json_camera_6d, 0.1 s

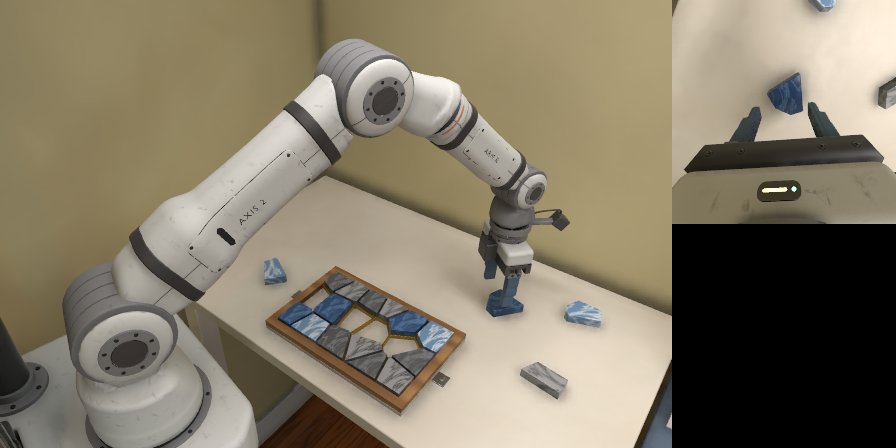R 305 117 1007, 2 82 57, 15 56 -81, 68. Camera 729, -3 -82 -57
{"arm": {"position": [0.305, 0.117, 1.007], "rotation": [0.988, -0.104, 0.112, 0.152, 0.560, -0.815], "gripper": 0.068}}

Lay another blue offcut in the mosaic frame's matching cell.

{"arm": {"position": [0.319, 0.119, 1.009], "rotation": [0.978, -0.143, 0.155, 0.209, 0.554, -0.806], "gripper": 0.068}}
